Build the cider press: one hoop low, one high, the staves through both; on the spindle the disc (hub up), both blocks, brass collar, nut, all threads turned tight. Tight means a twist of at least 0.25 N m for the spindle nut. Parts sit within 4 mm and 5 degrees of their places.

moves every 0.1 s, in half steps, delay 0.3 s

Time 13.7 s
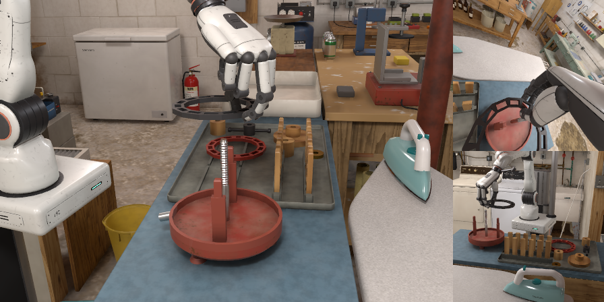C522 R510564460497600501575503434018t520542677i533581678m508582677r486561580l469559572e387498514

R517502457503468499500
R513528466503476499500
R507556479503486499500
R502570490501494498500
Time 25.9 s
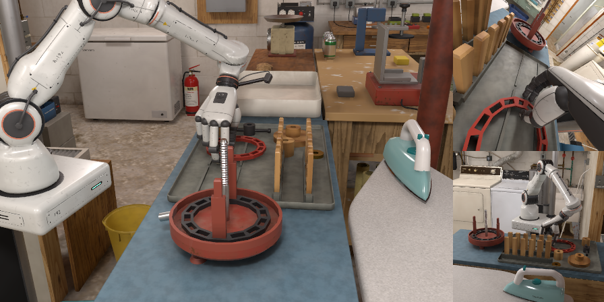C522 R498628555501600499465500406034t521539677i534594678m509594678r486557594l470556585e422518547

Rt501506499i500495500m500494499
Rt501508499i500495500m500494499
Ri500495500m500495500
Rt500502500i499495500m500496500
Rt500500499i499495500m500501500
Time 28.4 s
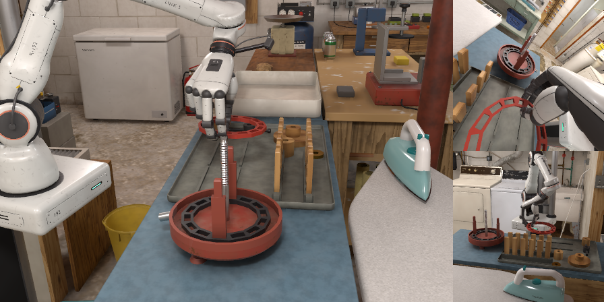C522 R496597520500600501464501407017t521545677i534583678m509583677r486560580l469560572e406504530

R487450399498502499500
R488448398
R488448398
R488448400500500500500
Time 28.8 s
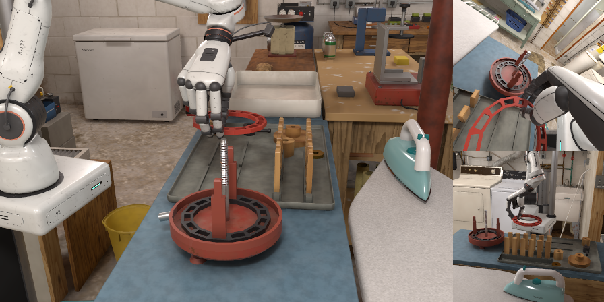C522 R494587498501600502465502406017t521545677i534583678m509583677r486561579l469560572e399501524

R489448398
R488448398
R487448399499502497500
R487448399
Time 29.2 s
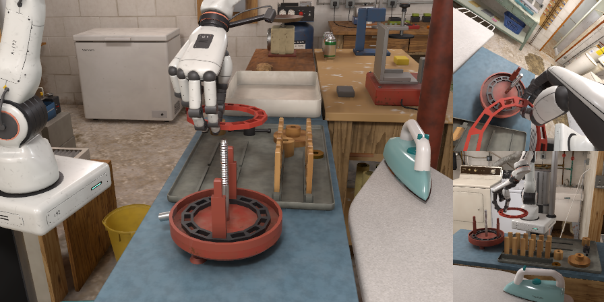C522 R492575474501600502464503407017t521545677i534583678m509583677r486561579l469560572e396500518

R488452402
R490464407
R491484414
R491514432
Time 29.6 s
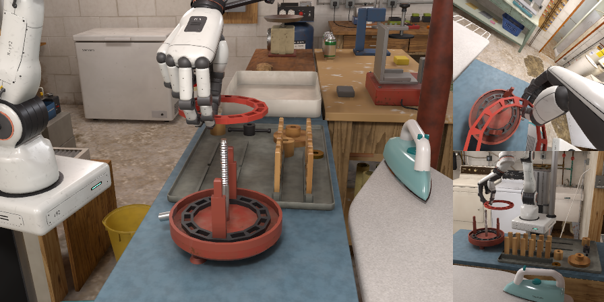C522 R490564452501600503464503407017t521545677i534583678m509583677r486561579l469560572e397501513

R494546455
R497566479
R499570493
R499560502
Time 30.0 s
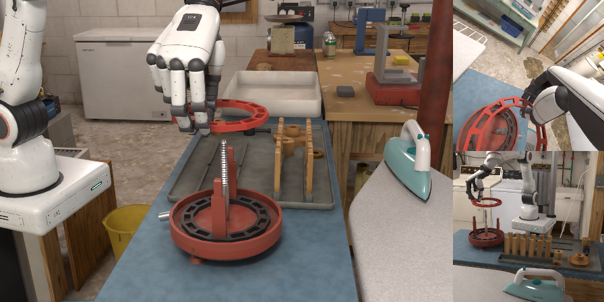C522 R489565437501600503464503407017t521545677i534583678m509583677r486561579l469560572e399502509

R498542504
R497522503
R497506501
hold
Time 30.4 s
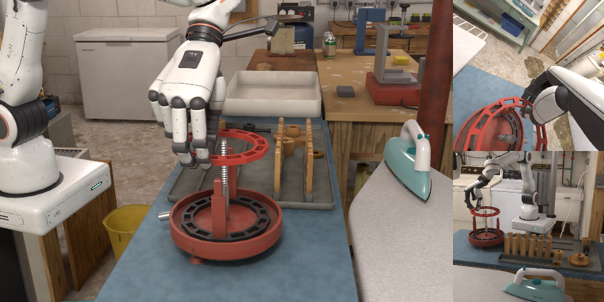C522 R489579435501600502464502407017t521545677i534583678m509583677r486561579l469560572e400503508

R499498502503500499500
hold
hold
hold
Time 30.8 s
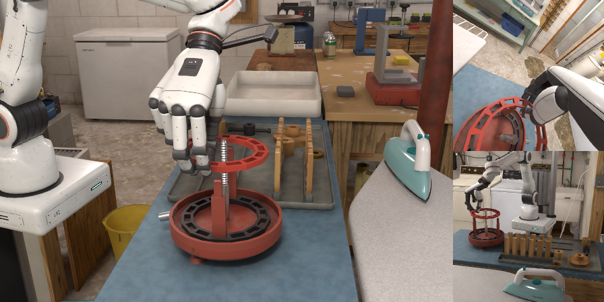C522 R489581436502600502464503407017t521545677i534583678m509583677r486561579l469560572e400503508

hold
hold
R495496502
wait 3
R504512502503502497500t502533488
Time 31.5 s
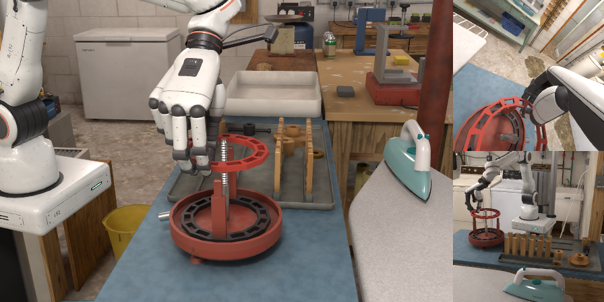C522 R489581436502600502464503407017t521545677i534583678m509583677r486561579l469560572e400502508

R505524502507502494500
R504526502
R500520500
R497516501
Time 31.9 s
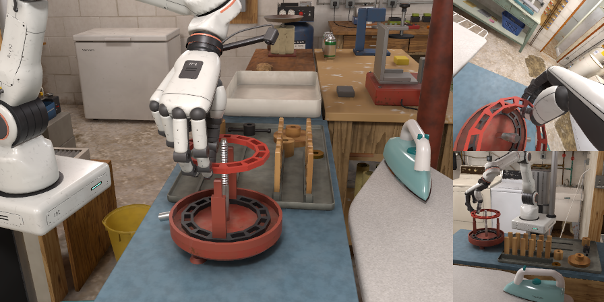C522 R490584436503600505463506407017t521545677i534583678m509583677r486561579l469560572e401503507

R497512501
R497506501
hold
hold
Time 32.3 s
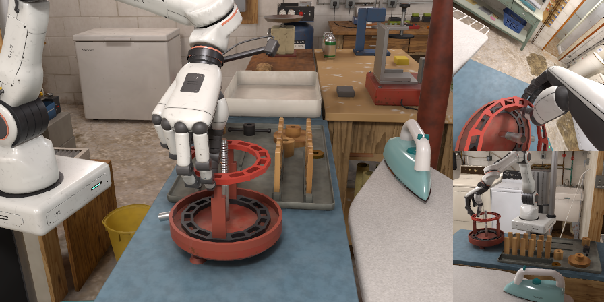C522 R490588436504600505463507407017t520545677i534583678m509583678r486561579l469560572e402503507

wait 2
R497490501
R497482501
R497478501
R497478501
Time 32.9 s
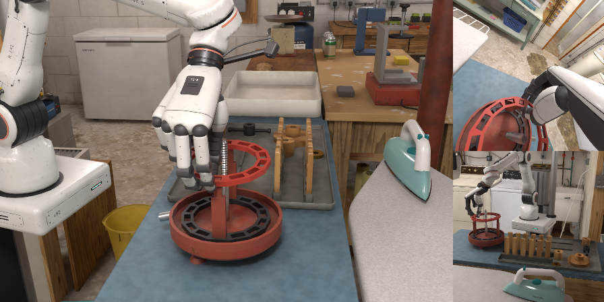C522 R490589436504600506463507407017t521545677i534583678m509584678r486561579l469560572e402503507

R497478501
R497478501
hold
hold
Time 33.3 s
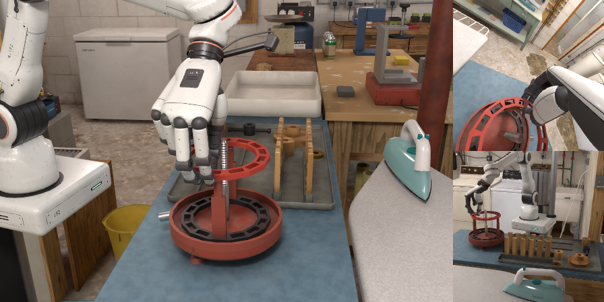C522 R490585436504600505463506407017t520545677i534583678m509584678r486561579l469560572e401503507

hold
hold
R498504499499504502500
R500512500498506504500
